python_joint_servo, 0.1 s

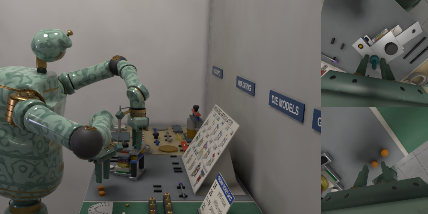R joints 87 46 -92 137 -138 109 87, 331 -157 903, 0 0 -100, -50 -87 0, 36. L joints 122 8 -114 94 -91 83 -106, 456 -1 983, 0 0 -100, -35 94 0, 33. Torso joints 293. Base. Camera 441 -1476 1426, 7 98 -19, 100 -7 3
right.servo_j([1.524, 0.800, -1.602, 2.399, -2.413, 1.896, 1.520])
right.gripper.move(0.036)
left.servo_j([2.127, 0.145, -1.986, 1.647, -1.589, 1.440, -1.850])
left.gripper.move(0.033)
torso.move(0.293)
base.move(0.000, 0.000, 0.000)

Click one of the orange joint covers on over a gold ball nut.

right.servo_j([1.490, 0.787, -1.607, 2.404, -2.448, 1.892, 1.584])
left.servo_j([2.153, 0.150, -1.973, 1.642, -1.573, 1.467, -1.872])
